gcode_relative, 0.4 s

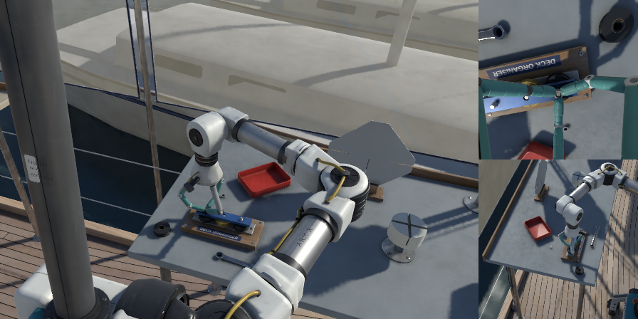R 540 -6 31, 0 1 -100, 68 73 0, 9, tips 0 -11 167, 10 5 168, -8 6 167. Camera -216 -291 855, 77 20 -61, 28 -96 4

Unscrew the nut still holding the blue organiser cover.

G91 G1 X0.0 Y0.0 Z0.0 A0.1 B0.0 C-2.4 S6.2
M100 (thumb) 0.0 -4.8 2.2
M100 (index) 5.9 3.1 4.2
M100 (middle) -5.5 3.6 4.2
